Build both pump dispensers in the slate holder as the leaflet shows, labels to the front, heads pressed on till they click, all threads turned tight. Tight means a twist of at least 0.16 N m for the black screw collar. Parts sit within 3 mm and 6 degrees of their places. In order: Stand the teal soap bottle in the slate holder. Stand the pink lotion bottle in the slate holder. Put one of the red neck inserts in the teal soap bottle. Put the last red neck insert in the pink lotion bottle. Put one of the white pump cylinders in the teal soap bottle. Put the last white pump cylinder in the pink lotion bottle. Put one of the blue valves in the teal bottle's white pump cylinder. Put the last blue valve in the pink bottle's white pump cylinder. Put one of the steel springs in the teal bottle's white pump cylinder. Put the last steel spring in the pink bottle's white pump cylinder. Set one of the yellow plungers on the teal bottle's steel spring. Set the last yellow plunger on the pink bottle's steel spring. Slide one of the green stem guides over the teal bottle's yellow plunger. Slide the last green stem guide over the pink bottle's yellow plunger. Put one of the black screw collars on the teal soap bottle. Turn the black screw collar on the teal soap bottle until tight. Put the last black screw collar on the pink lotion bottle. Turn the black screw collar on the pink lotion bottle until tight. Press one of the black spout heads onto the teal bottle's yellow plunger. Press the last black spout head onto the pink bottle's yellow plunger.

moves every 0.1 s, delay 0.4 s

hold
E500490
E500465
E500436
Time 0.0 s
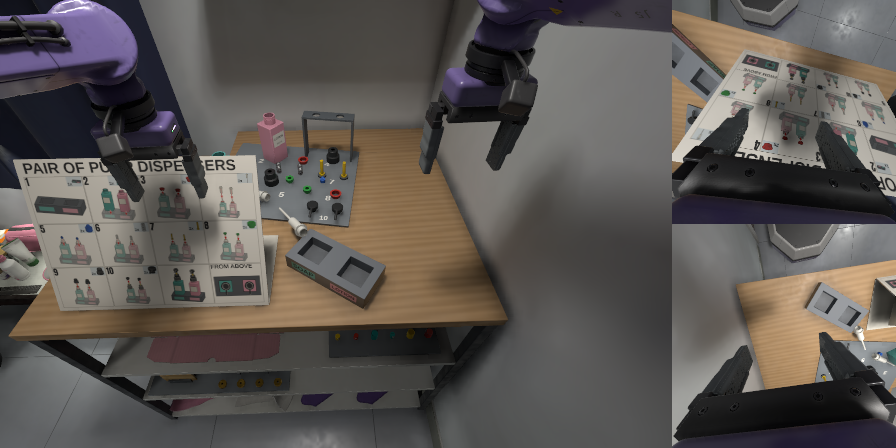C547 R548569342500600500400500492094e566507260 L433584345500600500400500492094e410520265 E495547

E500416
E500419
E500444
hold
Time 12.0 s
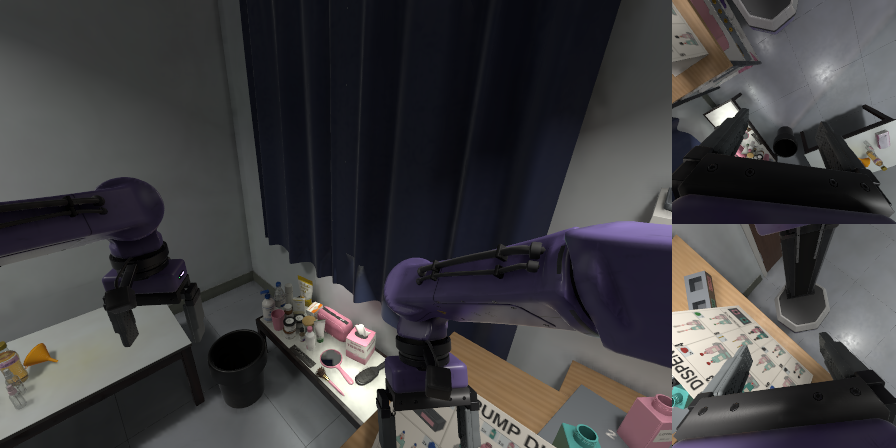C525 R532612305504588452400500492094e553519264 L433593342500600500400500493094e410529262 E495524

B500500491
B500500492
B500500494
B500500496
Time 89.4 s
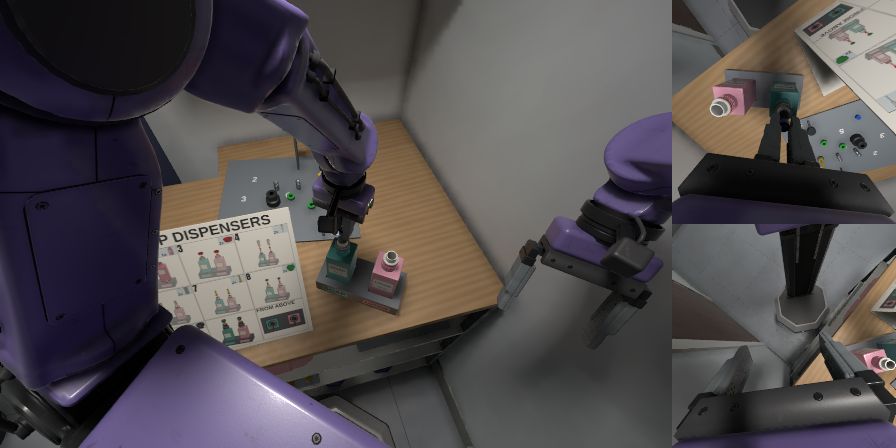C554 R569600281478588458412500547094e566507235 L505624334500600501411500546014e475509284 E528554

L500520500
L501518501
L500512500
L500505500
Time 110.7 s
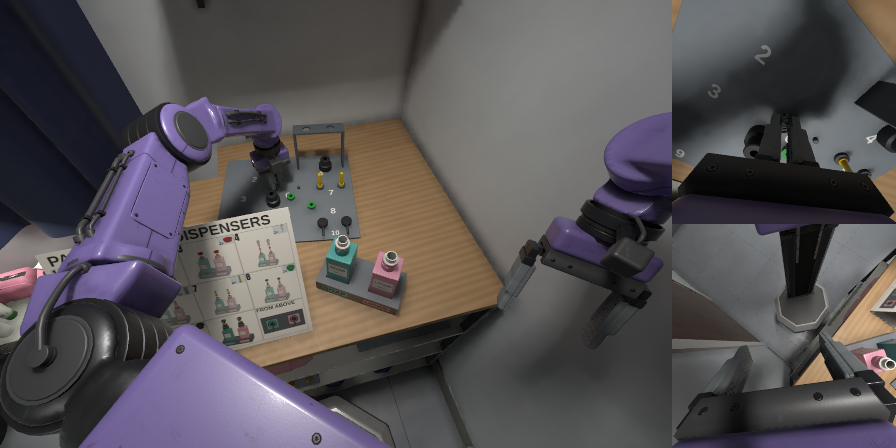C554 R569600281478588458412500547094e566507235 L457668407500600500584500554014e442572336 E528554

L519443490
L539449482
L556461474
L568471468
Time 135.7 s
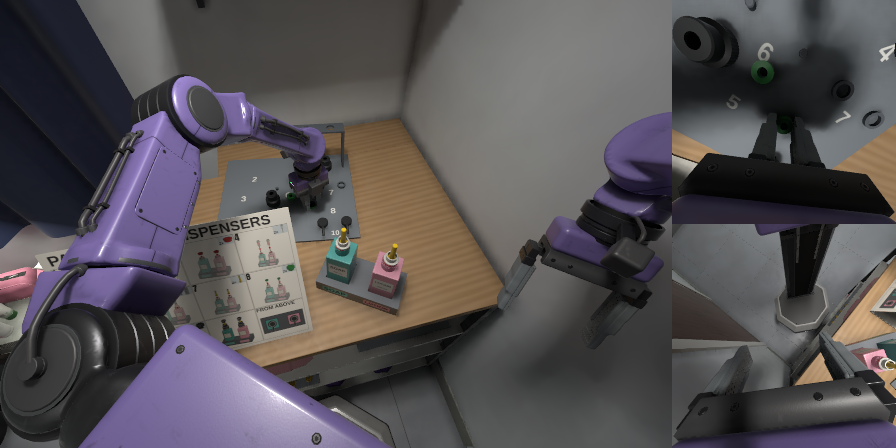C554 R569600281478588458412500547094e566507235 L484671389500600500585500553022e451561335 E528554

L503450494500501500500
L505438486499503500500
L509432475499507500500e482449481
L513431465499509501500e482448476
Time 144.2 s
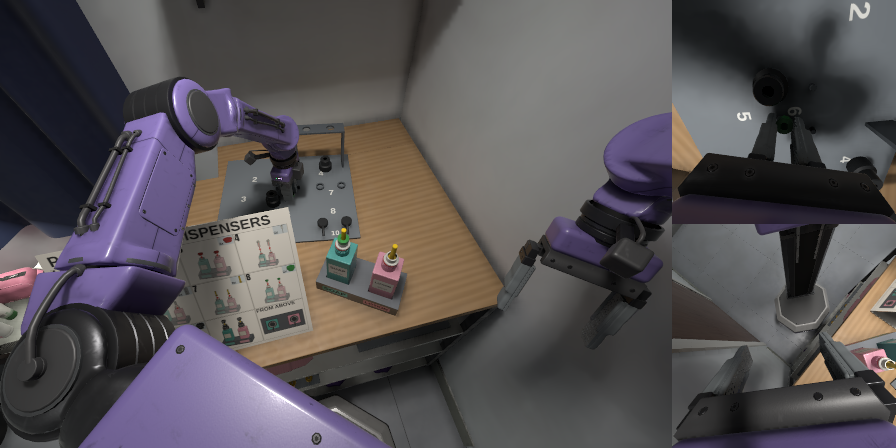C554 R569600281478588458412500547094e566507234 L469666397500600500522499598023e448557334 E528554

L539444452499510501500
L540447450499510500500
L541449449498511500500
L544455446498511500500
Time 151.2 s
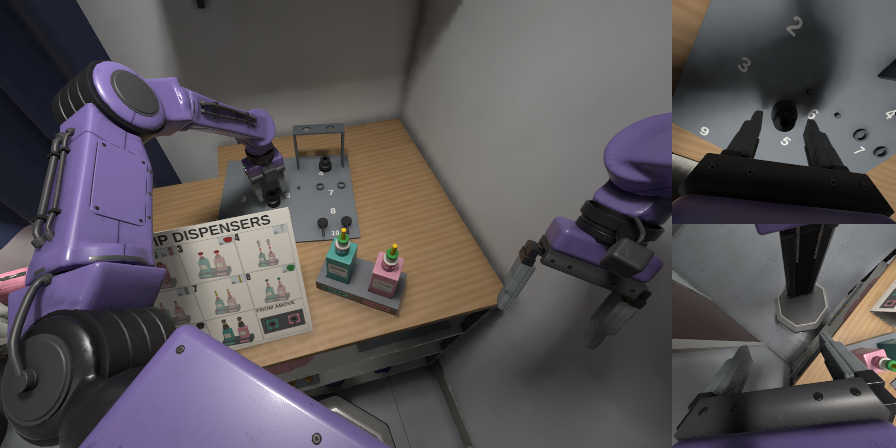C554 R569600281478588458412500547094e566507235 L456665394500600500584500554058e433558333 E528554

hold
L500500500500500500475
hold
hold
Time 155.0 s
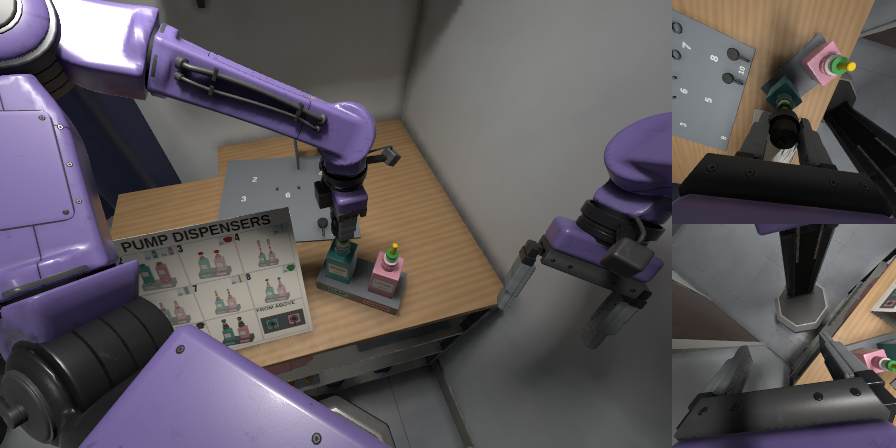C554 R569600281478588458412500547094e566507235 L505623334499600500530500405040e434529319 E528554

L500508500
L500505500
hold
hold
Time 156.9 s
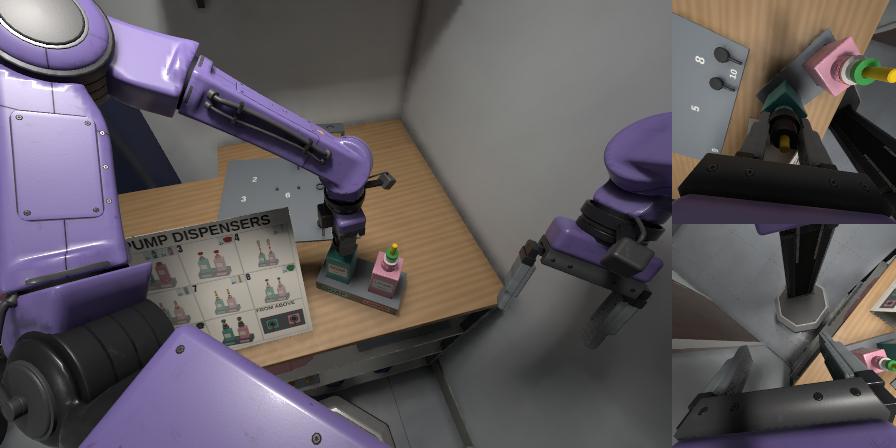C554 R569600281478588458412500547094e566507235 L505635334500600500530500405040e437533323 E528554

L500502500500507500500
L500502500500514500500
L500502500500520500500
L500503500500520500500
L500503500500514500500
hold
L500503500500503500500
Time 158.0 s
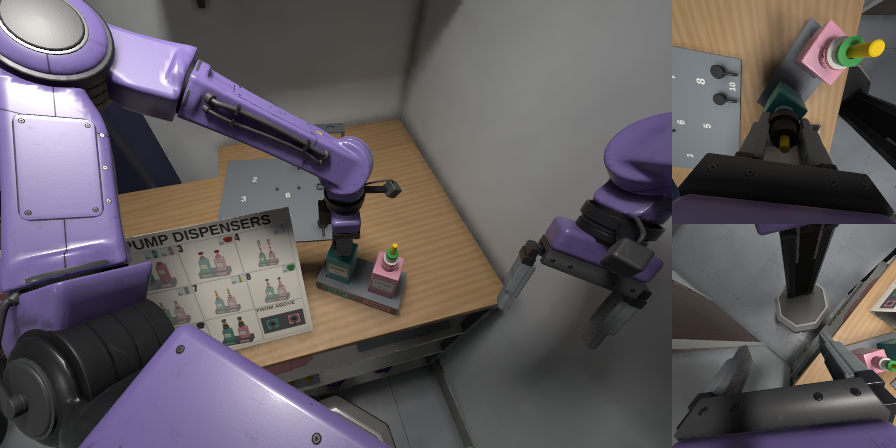C554 R569600281478588458412500547094e566507235 L505635334500600500506500400040e435535324 E528554

hold
hold
L500499500500498500500
L500497500500485500500
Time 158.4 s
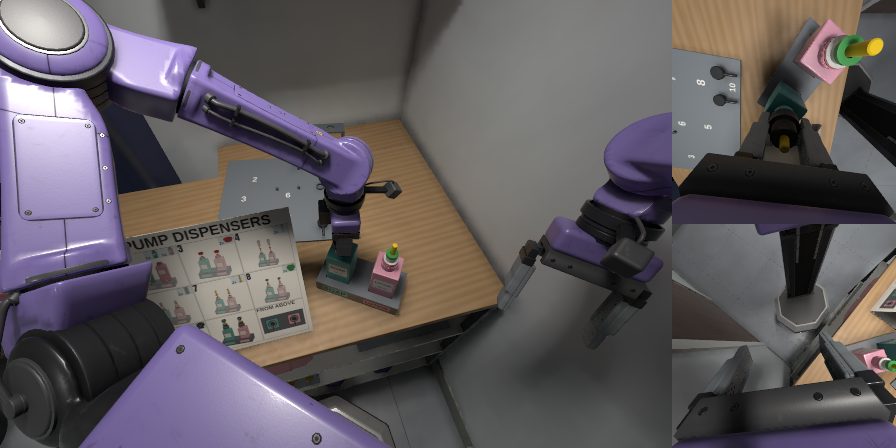C554 R569600281478588458412500547094e566507235 L505635334500600500505500400050e435535324 E528554

L500496500500470500500
L500496500500451499500e509484491
L500498499500438500500
L500499499500430500500
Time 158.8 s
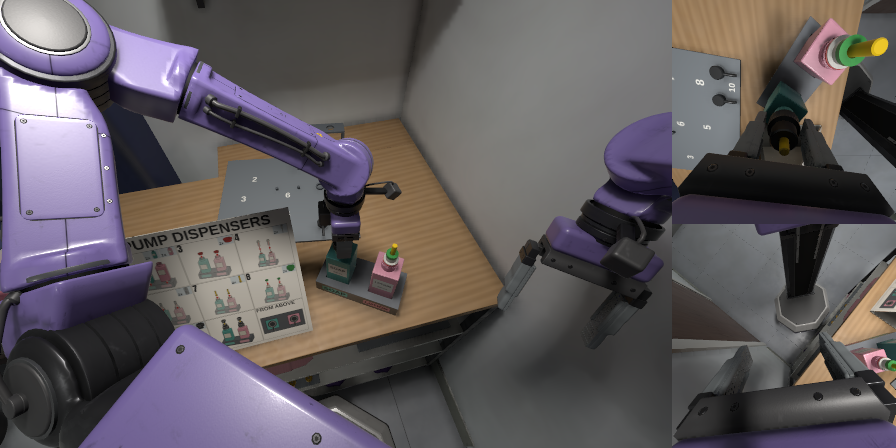C554 R569600281478588458412500547094e566507235 L505636334500600500507500400049e435535324 E528554

L500500500500427500500
L500500500500426500500
L500500500500426500500
L500499500500427500500
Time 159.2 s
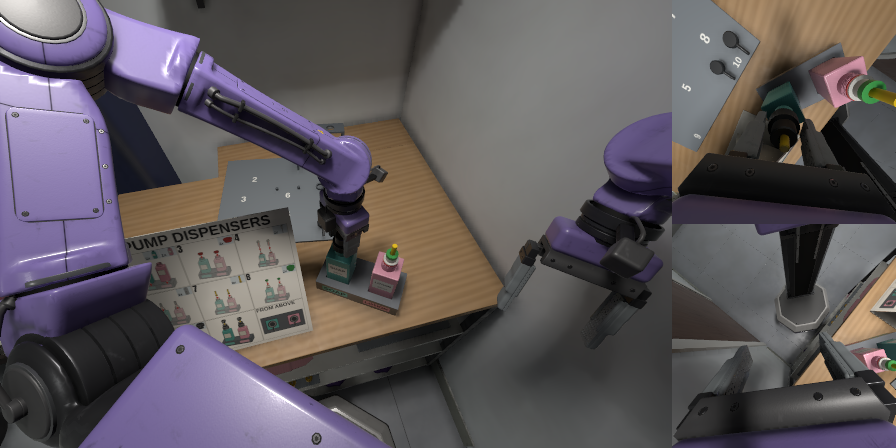C554 R569600281478588458412500547094e566507235 L505635334500600500560500420049e438531321 E528554

L500499500500427500500
L500499500500427500500
L500500500500427500500
L500500500500427500500
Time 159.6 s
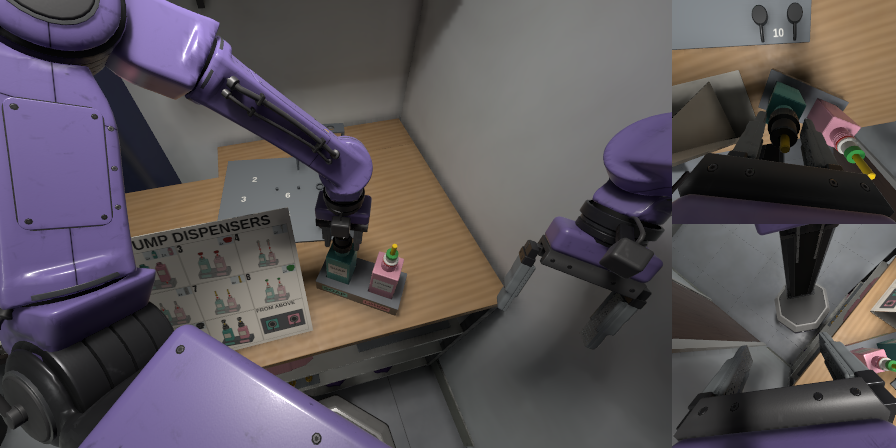C554 R569600281478588458412500547094e566507235 L505635334500600500600500495049e447522315 E528554

L500500500500427500500
L500500501499427500500
L500500501499427500500
L500500500499427500500
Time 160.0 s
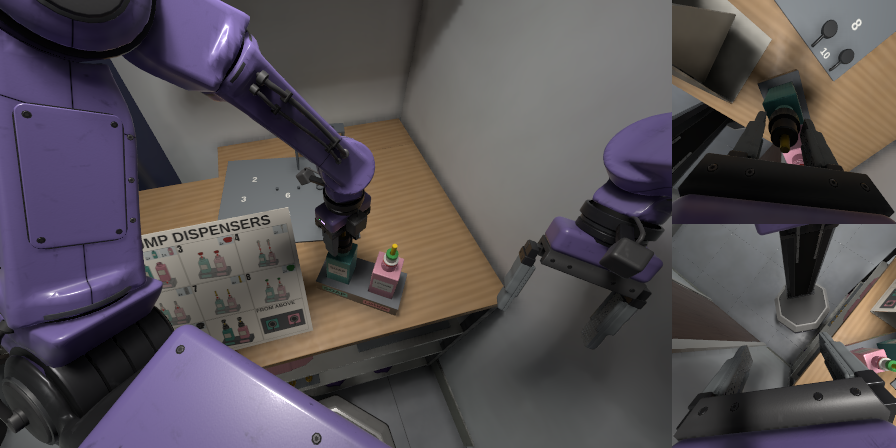C554 R569600281478588458412500547094e566507235 L505635334500600500560499580049e461514304 E528554

L500500500500427501500
L500500500500427501500
L501500500500427500500
L500500500500427500500e516502486
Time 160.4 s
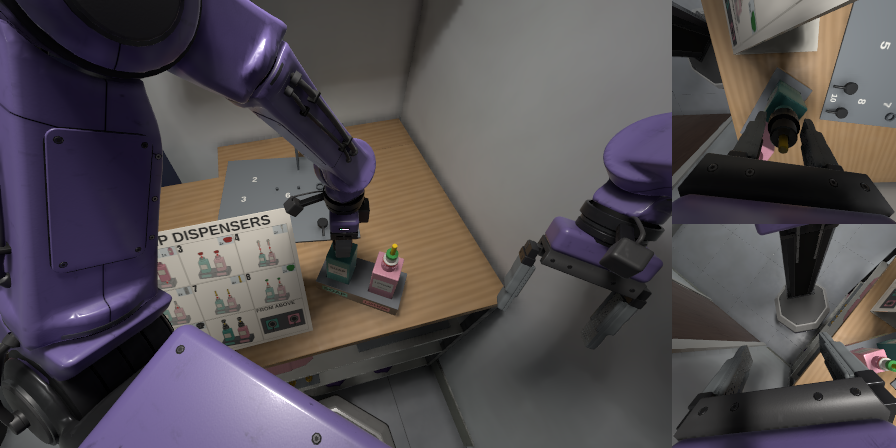C554 R569600281478588458412500547094e566507235 L505635334500600500487500599049e469513299 E528554

L500500500500427500500e508501493
L499500500500427500500e502500498
L500500500500426500500e501500499
L500500500500426500500e500500500
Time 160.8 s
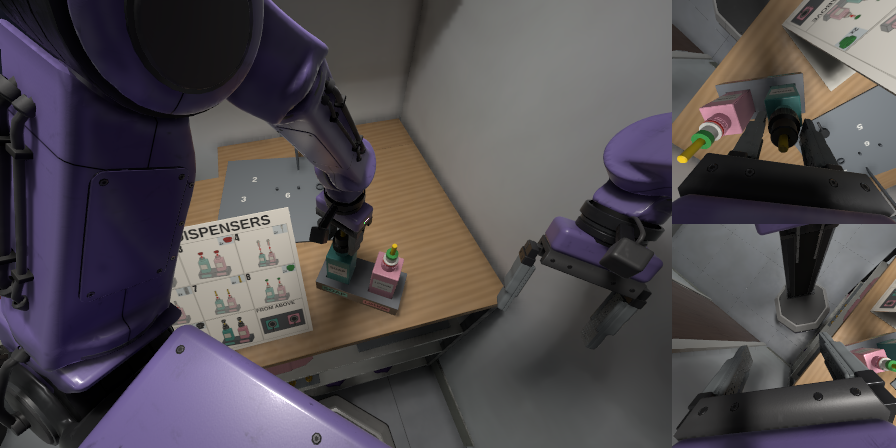C554 R569600281478588458412500547094e566507235 L505635334500600500410500545049e480513290 E528554

L500500500500426500500e500500500
L500499500500427500500e499499500
L500500500500427500500e500500500
L500500499500427500500e500500499
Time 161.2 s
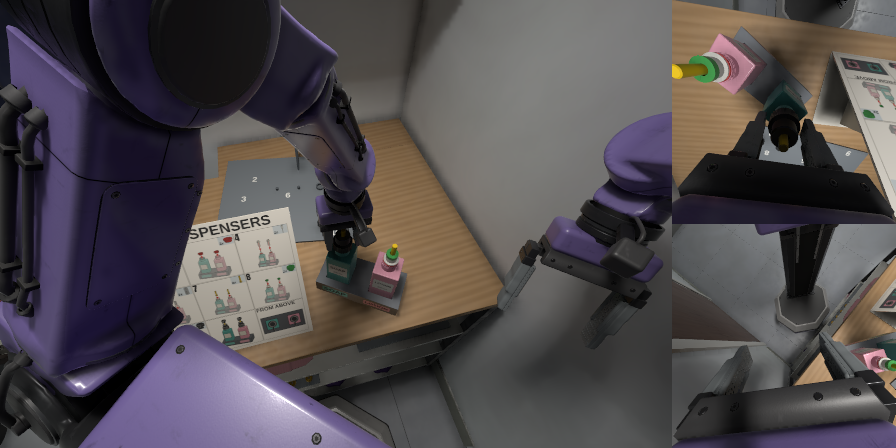C554 R569600281478588458412500547094e566507235 L505635334500600500408500460049e481513289 E528554

L500500500500426500500e501500498
L500500500500426500500
L500500500500427500500e514503488
L500500500500434500500e512502490
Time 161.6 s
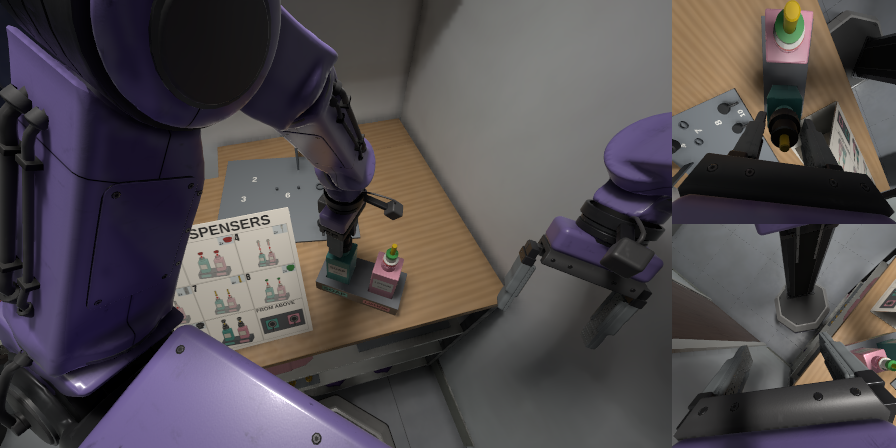C554 R569600281478588458412500547094e566507235 L505635334500600500461500408049e481513289 E528554

L500499500500444500500e507501494
L500500500500463500500
L500500500
hold
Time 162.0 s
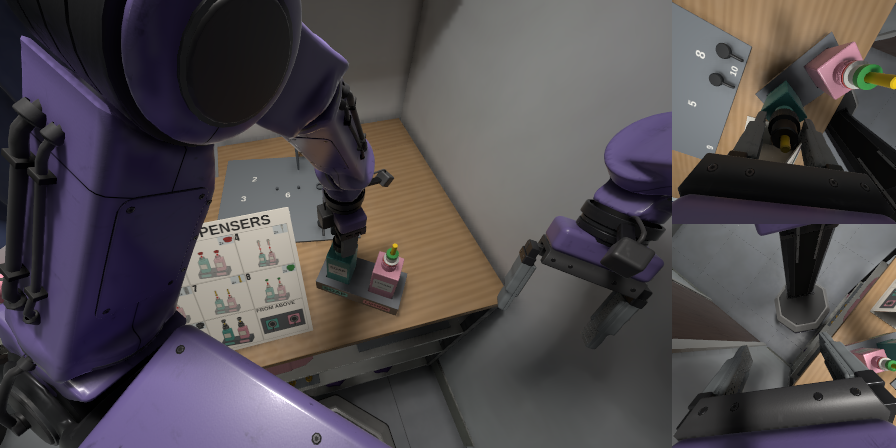C554 R569600281478588458412500547094e566507235 L505634334500600500554500416049e484514286 E528554

hold
hold
L500500500500500500484
hold
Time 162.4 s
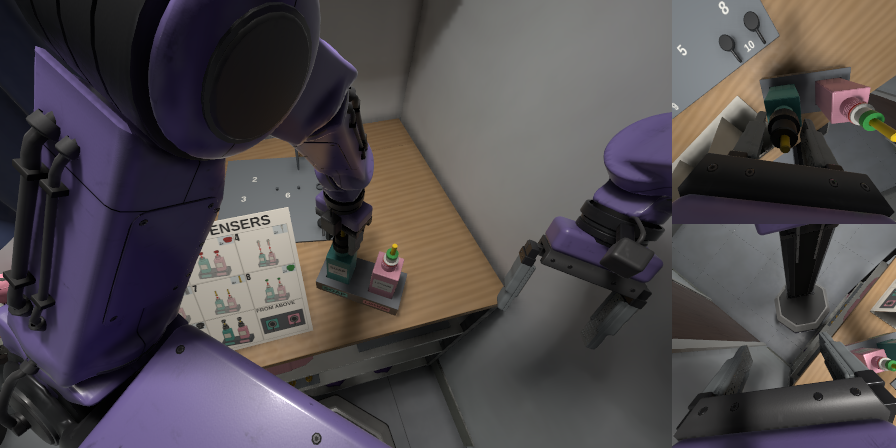C554 R569600281478588458412500547094e566507235 L505635334500600500578500437049e486514285 E528554

hold
hold
hold
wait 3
L500500499500508500500
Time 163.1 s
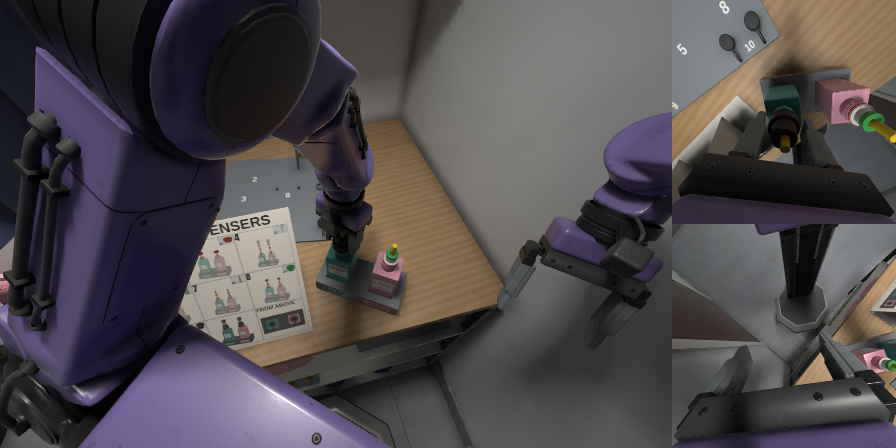C554 R569600281478588458412500547094e566507235 L505635334500600500578500438044e486514285 E528554

L500501499500521500490
L500501499500539500500
L500501499500555500500e479496518
L500501500500566500500
L500501500500570500500
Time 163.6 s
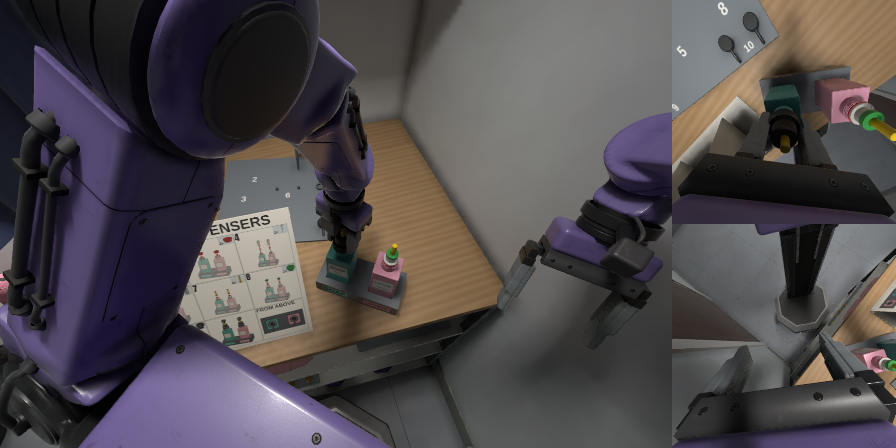C554 R569600281478588458412500547094e566507235 L505635334500600500575500434040e485514285 E528554

L500501500500571500500
L500501500500572500500e472500523
L500501500500572500500
L500501500500572499500
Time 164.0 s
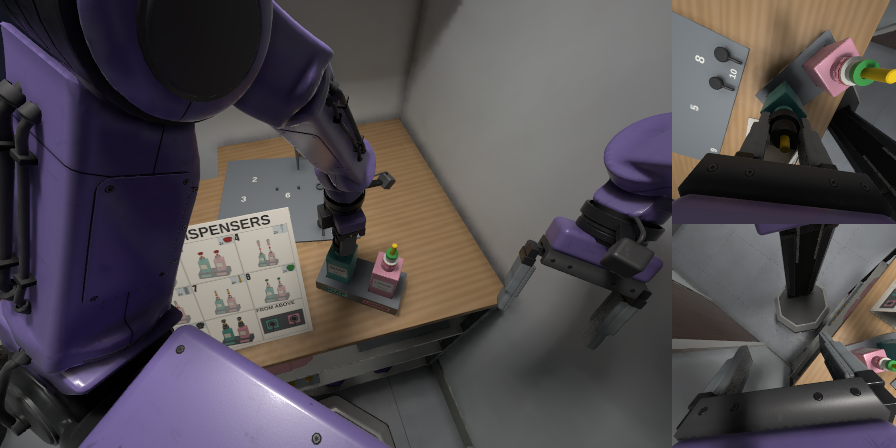C554 R569600281478588458412500547094e566507235 L505635334500600500521500402040e480513290 E528554

L500501500500571499500
L500501500500571499500e468508525
L500501500500571499500
L500501500500572500500
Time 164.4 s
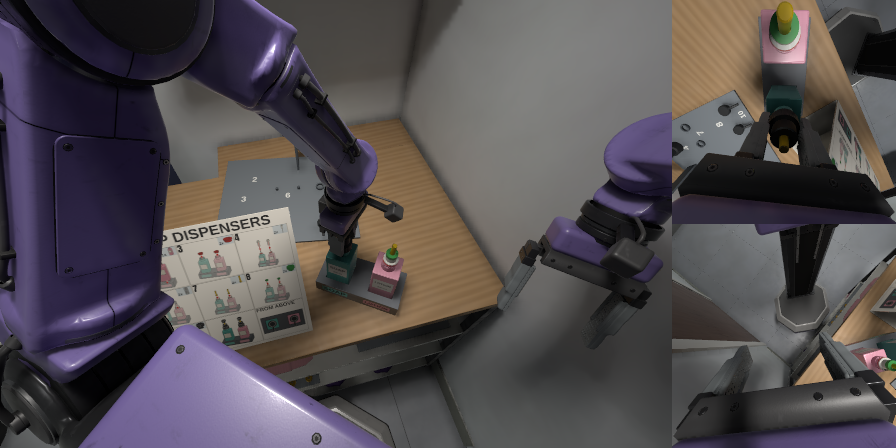C554 R569600281478588458412500547094e566507235 L505635334500600500432500427040e468513299 E528554

L500501500499572500500e467516525
L501501500499572500500
L501501500499571499500
L500501500499571499500e467524524
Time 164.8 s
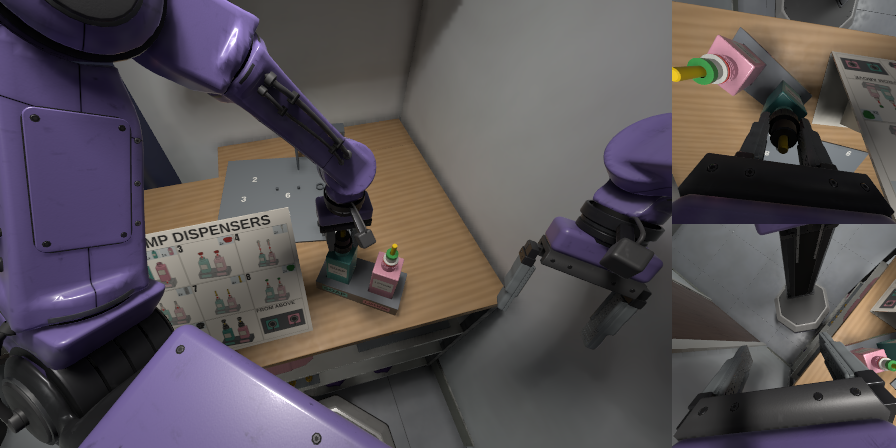C554 R569600281478588458412500547094e566507235 L505635334500600500400500503040e458516307 E528554

L500501500500571499500
L500501500500572499500e470527521
L501501499500572500500
L501501499499571500500e476529518
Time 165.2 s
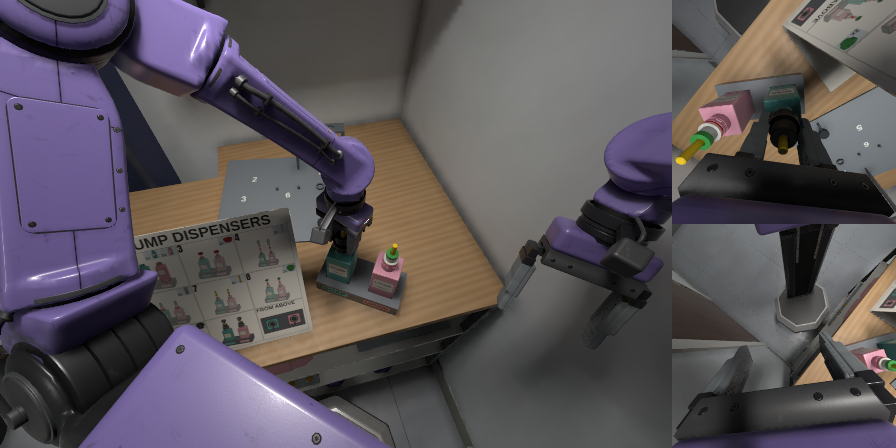C554 R569600281478588458412500547094e566507235 L505635334499600500429499570040e450520313 E528554

L501501499499571500500
L500501500499571500500
L500501500499572499500e482526511
L500501499499572500500
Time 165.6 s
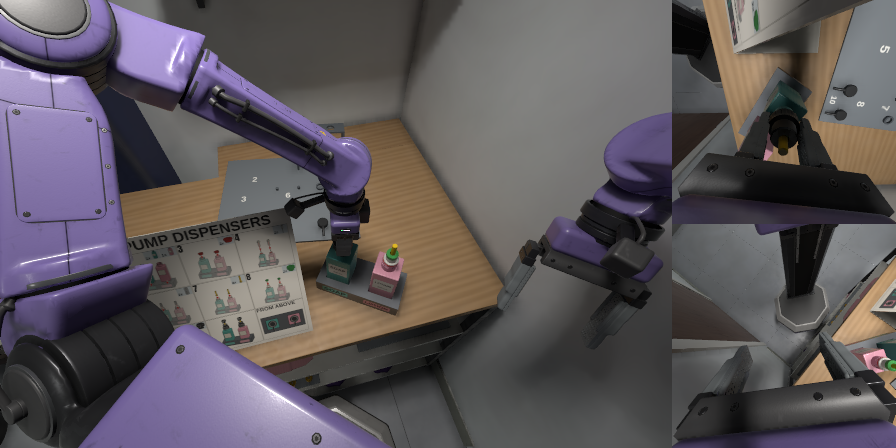C554 R569600281478588458412500547094e566507235 L505635334500600501506499600040e440529320 E528554

L500501499500572500500e485525509
L500501499500572500500
L500501500500572500500
L500501500500572500500e490521506
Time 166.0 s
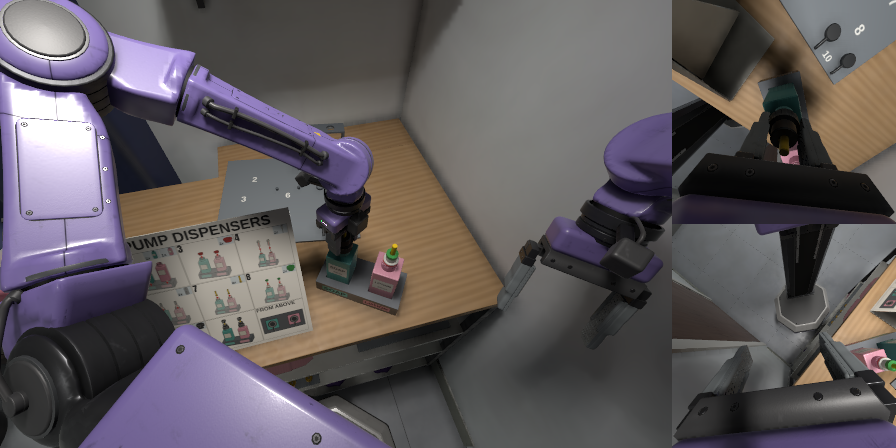C554 R569600281478588458412500547094e566507235 L505635334500600500585500553040e432540326 E528554

L500501500500571500500
L500501500500571500500
L500501500500572500500e492519504
L500501500500572499500
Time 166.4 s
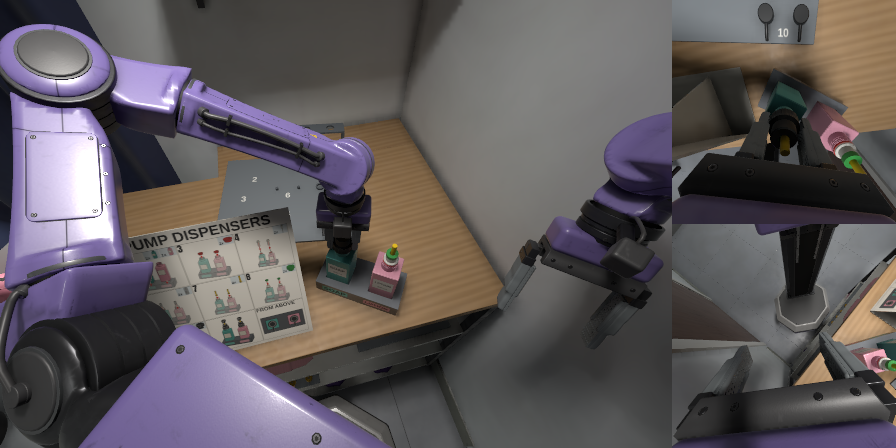C554 R569600281478588458412500547094e566507235 L505635334500600500598500481040e429545328 E528554

L500501500500568499500
L500501500500561499500
L500501500500546500500
L500501500500527500500
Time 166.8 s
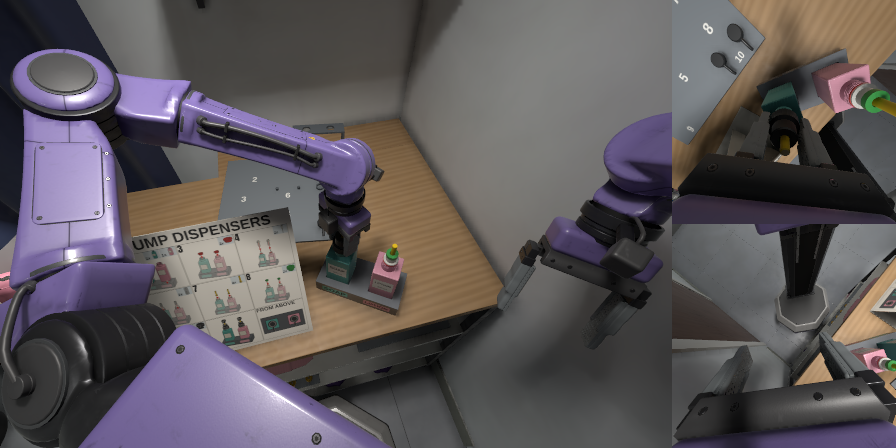C554 R569600281478588458412500547094e566507235 L505635334500600500541500409040e426554330 E528554

hold
hold
hold
hold
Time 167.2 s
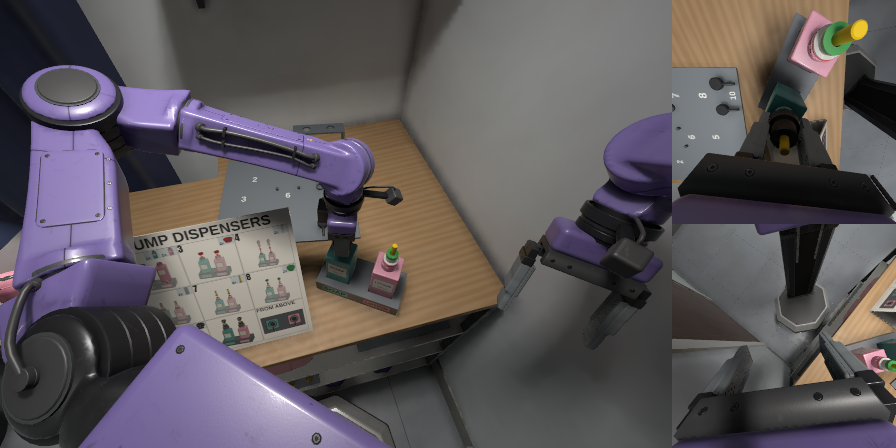C554 R569600281478588458412500547094e566507235 L505636334500600500483500402040e425557330 E528554

L500501500500500500510
L500501500500500500509
hold
hold
L500499499500492500500
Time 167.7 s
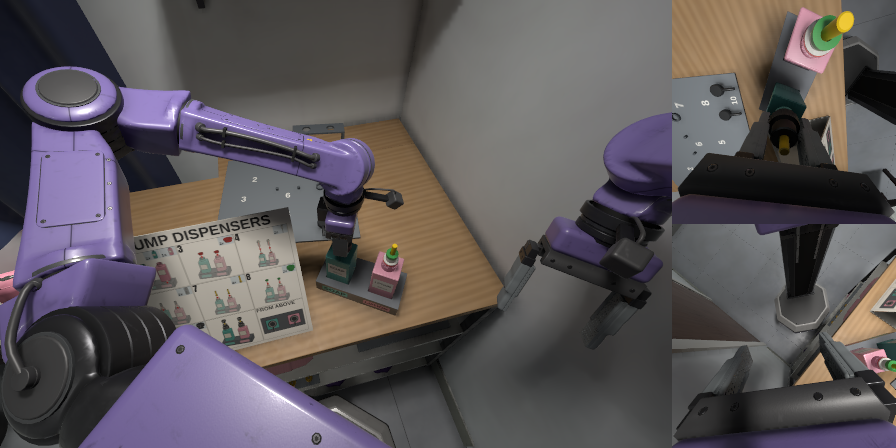C554 R569600281478588458412500547094e566507235 L505636334500600500480500402042e425557330 E528554

L500499499500478500500e500497499
L500499500500460500500
L501499500500444500500e503492499
L501499500500433500500
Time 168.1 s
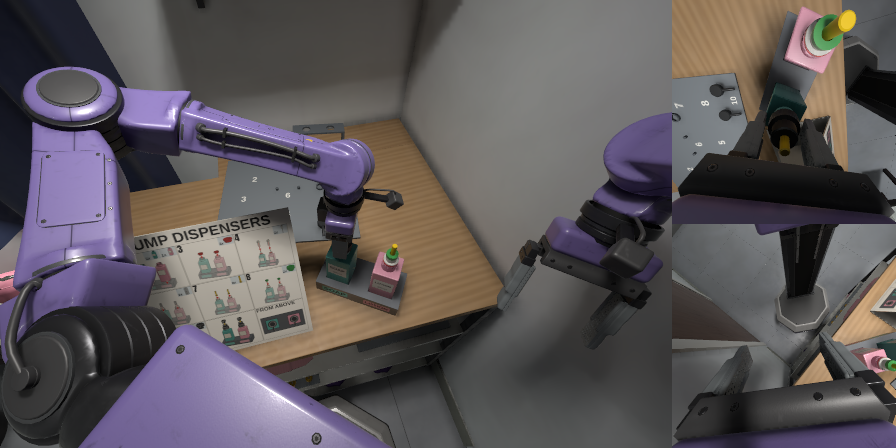C554 R569600281478588458412500547094e566507235 L505636334500600500480500402049e425557330 E528554

L501499500500428500500
L500500500500427501500
L500499500500426501500e508482496
L500500500500426501500
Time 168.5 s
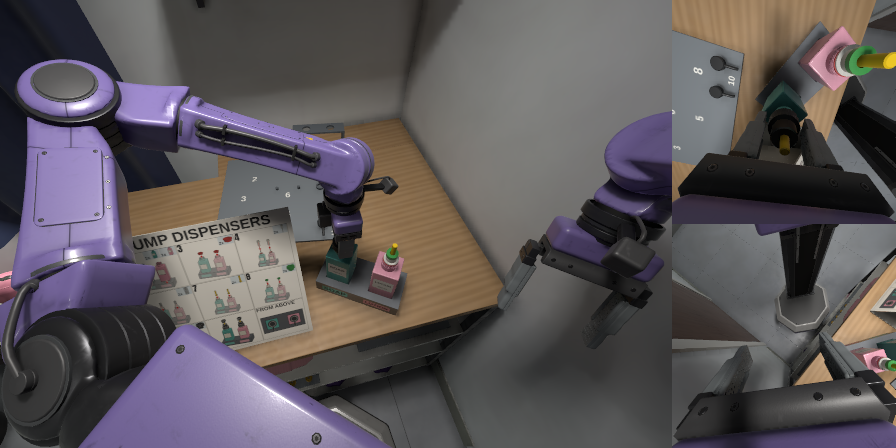C554 R569600281478588458412500547094e566507235 L505636334500600500528500404049e425555330 E528554

L500500500500426500500
L500500500500427500500e510479494
L500499500500427500500
L500499500500427501500e513478492
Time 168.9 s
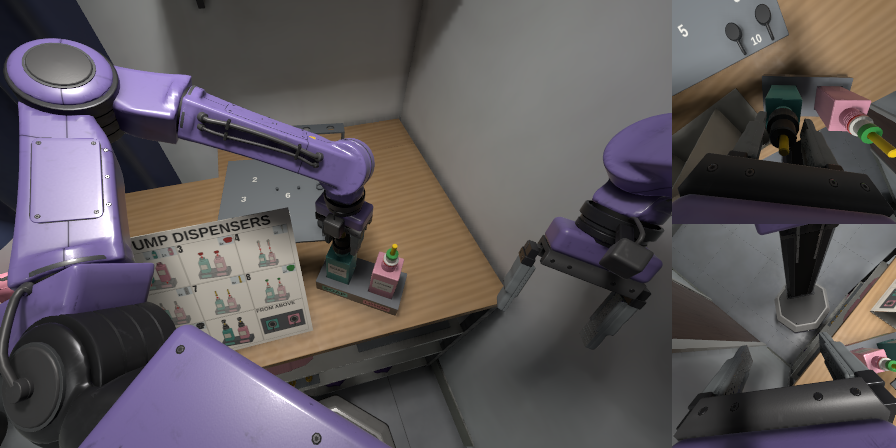C554 R569600281478588458412500547094e566507235 L505636334500600500592500460049e428549329 E528554

L500500500500426501500
L500500500500426501500e516477490
L500500500500426500500
L500499499500427500500
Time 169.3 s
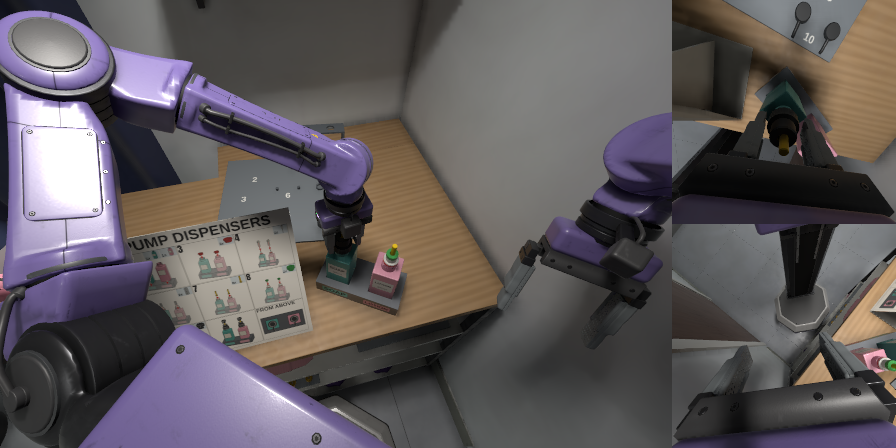C554 R569600281478588458412500547094e566507235 L505636334501600500584500554049e432540326 E528554

L499500500500427500500e523474484
L500499500500427501500
L500500500500426500500e526476482
L500499500500426500500
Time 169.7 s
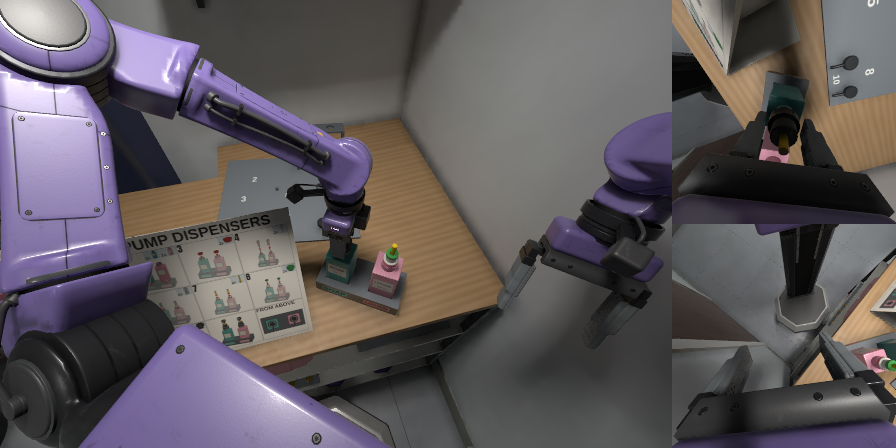C554 R569600281478588458412500547094e566507235 L505636334500600500523500597049e436534323 E528554

L500500500500427500500
L500500500500427500500e531481478
L500500500500427500500
L500500500500427500500
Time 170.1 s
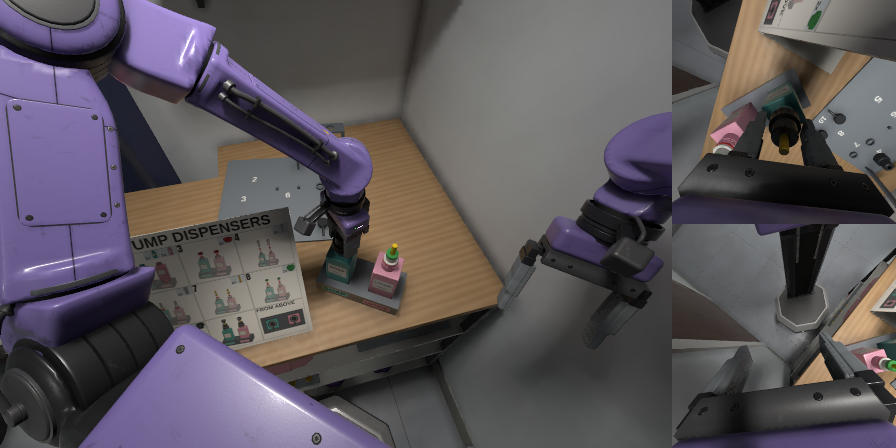C554 R569600281478588458412500547094e566507235 L505635334500600500440500580049e445524317 E528554

L500499500500427500500
L500499500500427500500e530491477
L500499500500427500500
L500500500500427500500
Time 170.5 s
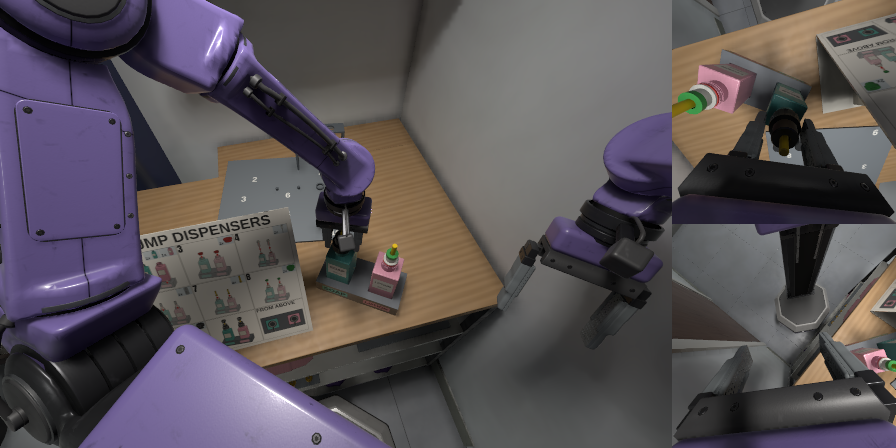C554 R569600281478588458412500547094e566507235 L505636334500600500400500506049e456517310 E528554

L500500500500427500500
L500500500500427500500e527499479
L500500500500427500500
L500500500500431500500
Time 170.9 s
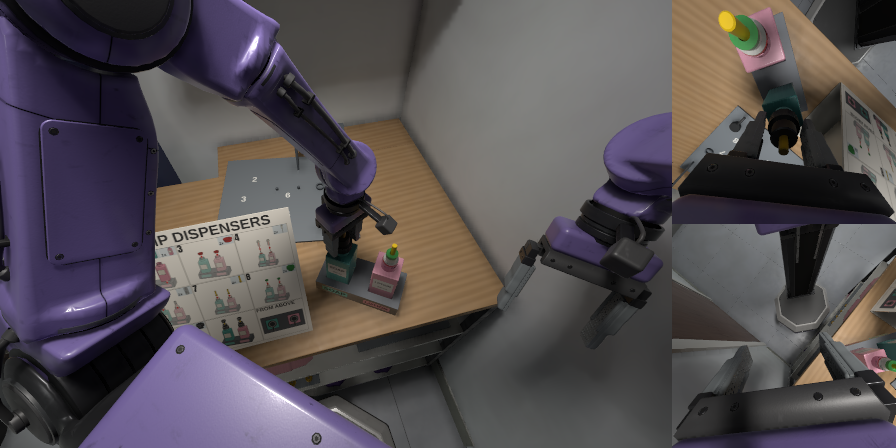C554 R569600281478588458412500547094e566507235 L505635334500600500440500420049e469513299 E528554

L500500500500437500500
L500500500500453500500
L500500500500473500500
hold
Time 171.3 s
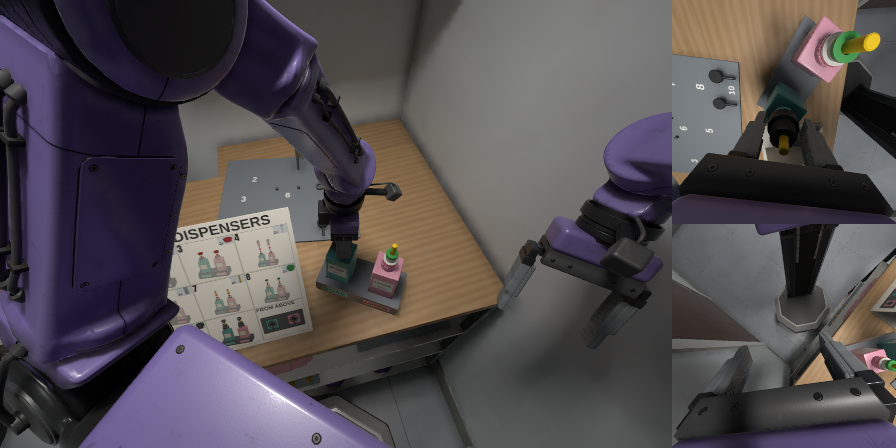C554 R569600281478588458412500547094e566507235 L505635334500600500522500402049e478513292 E528554

hold
hold
hold
hold
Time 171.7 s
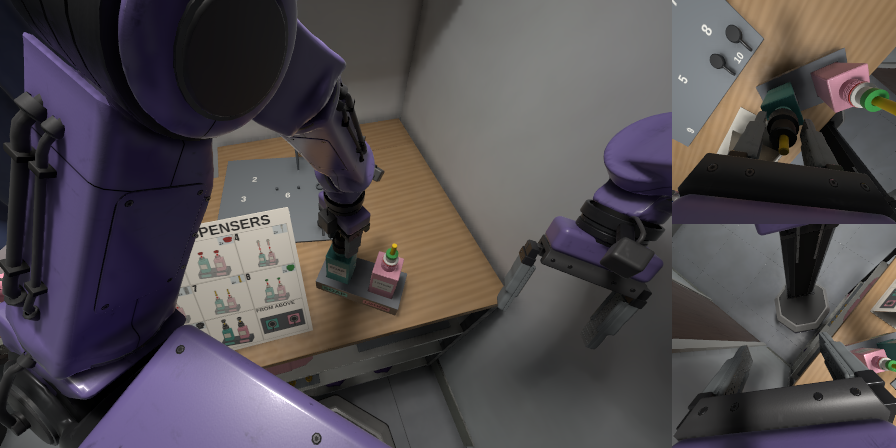C554 R569600281478588458412500547094e566507235 L505635334500600500560500420049e483514288 E528554

L500500500500500500484
hold
L500500500
hold
L500500500500508500500
